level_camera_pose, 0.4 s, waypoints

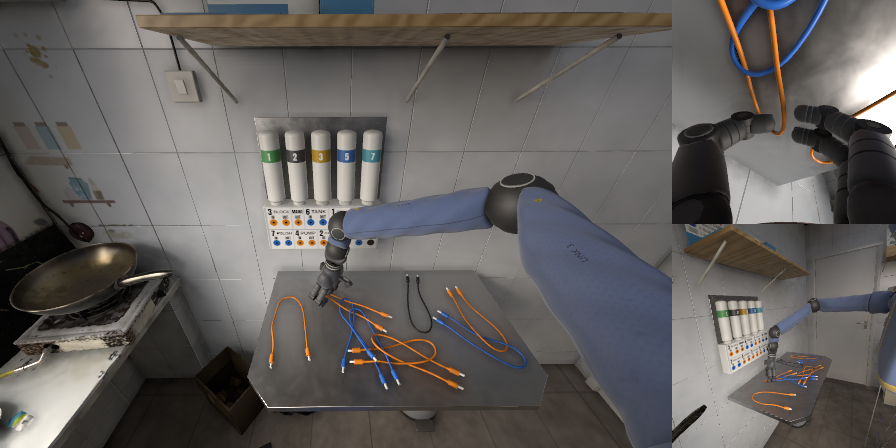R -42 735 681, -17 98 14, -63 0 -78, 20, tips 0 -22 159, 15 21 160, -15 21 160. Base. Head 7 31. Camera 772, 0 52 86, 100 0 0
R490684420483598514437500422020t500500500i500500500m500500500 B500500500 E500500

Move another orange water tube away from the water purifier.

R489687421491599507442500419020t500499500i500499500
